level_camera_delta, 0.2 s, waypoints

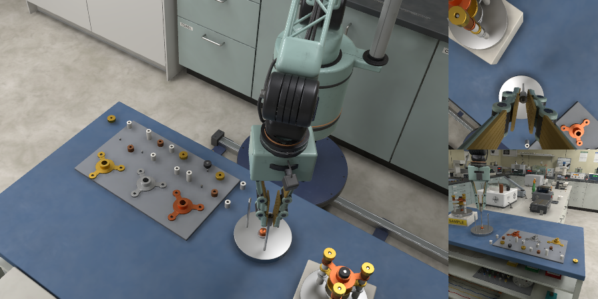R 138 916 671, 0 100 0, -100 0 -2, 14. Base. Camera 1939, 3 73 69, 100 -4 0

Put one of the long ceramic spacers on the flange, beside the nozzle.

R500535500500500500486 B500500500
